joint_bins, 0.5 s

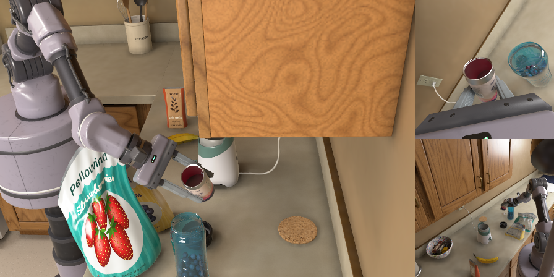R joints 51 46 92 74 48 88, 563 -387 219, 81 5 -59, -37 -73 -57, 50. Torso joints 286. Camera 690 -1199 861, -11 84 -53, 99 9 -6

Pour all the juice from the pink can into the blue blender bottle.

128 129 127 127 127 131 102 128
